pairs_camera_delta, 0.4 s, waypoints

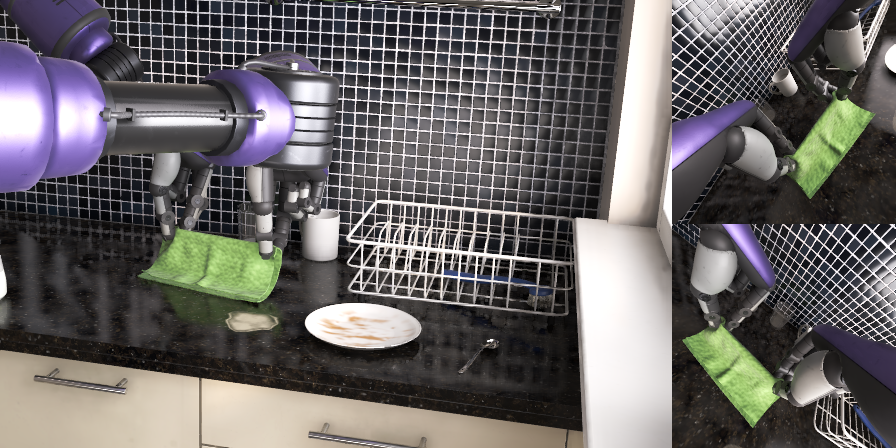R -130 39 1765, -8 98 19, 17 -17 97, 0, tips 26 67 218, 42 91 220, 10 90 220, -18 76 98, -39 73 89. L -319 9 1846, -10 98 14, -71 3 -70, 0, tips 25 -65 218, 42 -88 220, 11 -90 219, -17 -75 98, -39 -73 89. Camera 614, 4 -96 -27

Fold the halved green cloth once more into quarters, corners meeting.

R: position x=+8 y=+22 z=+23 rotation rx=+2.3 ry=+0.8 rz=-1.2 thumb thumb_x=+2 thumb_y=+25 thumb_z=-9 index index_x=-4 index_y=-12 index_z=-5 middle middle_x=+0 middle_y=-12 middle_z=-6 ring ring_x=+0 ring_y=+1 ring_z=-1 little little_x=+1 little_y=-1 little_z=+0 | L: position x=+6 y=+22 z=+24 rotation rx=+1.7 ry=+0.4 rz=-0.7 thumb thumb_x=+3 thumb_y=-26 thumb_z=-8 index index_x=-4 index_y=+12 index_z=-4 middle middle_x=-1 middle_y=+11 middle_z=-6 ring ring_x=+0 ring_y=+0 ring_z=+0 little little_x=+1 little_y=+1 little_z=+0
